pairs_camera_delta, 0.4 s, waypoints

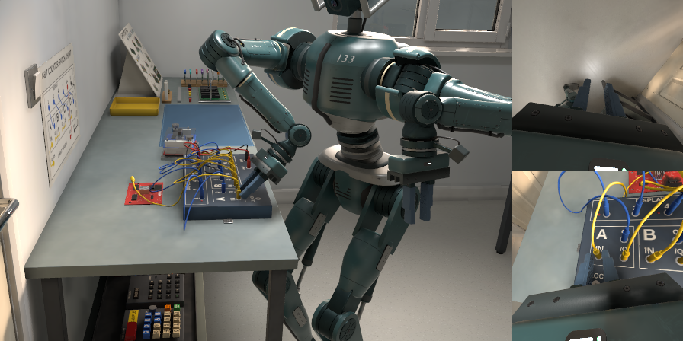R -34 57 1424, -70 72 -1, -38 -36 86, 18. L 312 87 1046, 4 98 21, -91 12 -39, 26. Base. Camera 628, 4 -93 -36

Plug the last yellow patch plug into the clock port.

R: position x=+31 y=-46 z=+4 rotation rx=+0.7 ry=+5.7 rz=+0.3 grip=+8 | L: position x=+0 y=+0 z=+0 | base forward=+0 left=+0 turn_left=+0.0
